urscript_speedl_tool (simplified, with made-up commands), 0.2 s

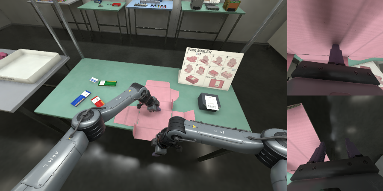R 69 699 148, -21 98 -1, -13 -3 -99, 61. L 109 693 408, 53 85 6, 7 -12 99, 0. Base. Head 8 52. Camera 713, 0 79 61, 100 0 0

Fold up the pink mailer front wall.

right: speedl(in_tool([-0.008, -0.014, -0.033, 0.18, 0.01, -0.02]), a=5)
right: rq_move(86)
left: speedl(in_tool([0.000, 0.000, 0.000, 0.00, 0.00, 0.00]), a=5)
left: rq_move(255)
set_base([0.000, 0.000, 0.00])
set_head([0.00, 0.00])
